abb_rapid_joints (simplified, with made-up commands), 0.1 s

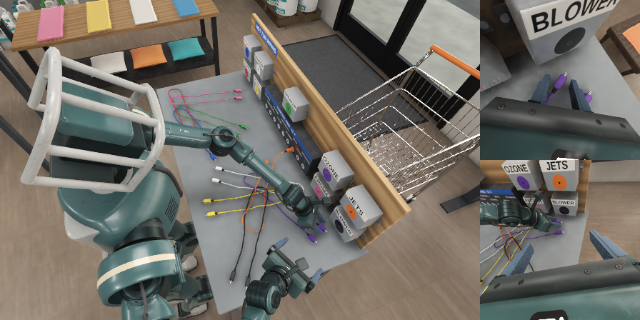R joints 88 92 -99 138 -133 35 42, 433 -264 1051, 75 34 -57, 42 -91 1, 110. L joints 73 -10 -106 43 -113 32 30, 615 -154 860, 50 -41 -76, -64 -77 -1, 38. Torso joints 440. Base. Camera 194 -403 1824, 20 54 -82, 94 -34 1
T_ROB_R: MoveAbsJ [88.3,91.5,-99.4,138.5,-132.9,34.9,42.5], v10, fine, tool0;
T_ROB_R: g_MoveTo 110.0;
T_ROB_L: MoveAbsJ [73.4,-10.5,-105.7,42.7,-112.5,31.9,29.5], v10, fine, tool0;
T_ROB_L: g_MoveTo 37.9;
Set_torso [439.5];
Set_base [0.0,0.0,0.0];

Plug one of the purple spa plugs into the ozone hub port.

T_ROB_L: MoveAbsJ [72.9,-10.8,-105.8,42.1,-112.6,31.5,29.3], v40, fine, tool0;
Set_base [0.2,0.0,0.0];
